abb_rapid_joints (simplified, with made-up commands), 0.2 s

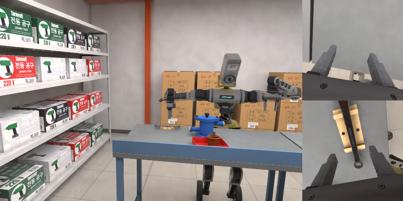R joints 124 105 -108 119 -90 107 -77, 274 -462 947, 0 0 -100, -100 -4 0, 60. L joints 113 63 -83 114 111 -110 -121, 358 271 1066, 0 0 -100, 7 -100 0, 60. Torso joints 354. Base. Camera 2009 -240 1384, -96 -21 -17, -22 98 1
T_ROB_R: MoveAbsJ [124.4,105.5,-108.0,119.0,-90.2,107.5,-77.1], v10, fine, tool0;
T_ROB_R: g_MoveTo 60.2;
T_ROB_L: MoveAbsJ [112.5,63.4,-82.9,113.7,111.3,-110.3,-121.3], v10, fine, tool0;
T_ROB_L: g_MoveTo 59.5;
Set_torso [354.5];
Set_base [0.0,0.0,0.0];

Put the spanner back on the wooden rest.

T_ROB_R: MoveAbsJ [125.2,103.5,-104.1,117.8,-87.4,111.5,-76.3], v150, fine, tool0;
Set_base [-0.1,0.0,0.0];
